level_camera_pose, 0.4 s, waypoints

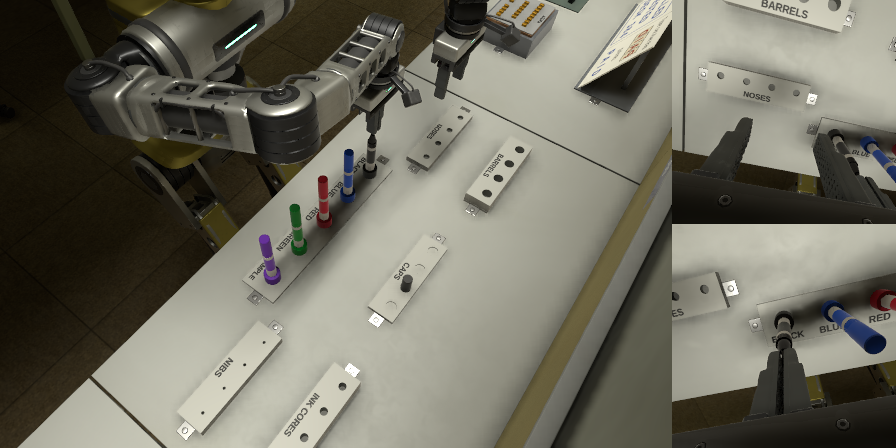R 75 748 717, 0 100 0, -60 0 -80, 3. L 222 694 779, 0 100 0, -60 0 -80, 60. Base. Camera 906, 0 84 54, 100 0 0
R519687429500600500440500420003 L555673445500600500440500420060 B500500500

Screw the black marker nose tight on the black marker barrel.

R519688429500600500440500420000
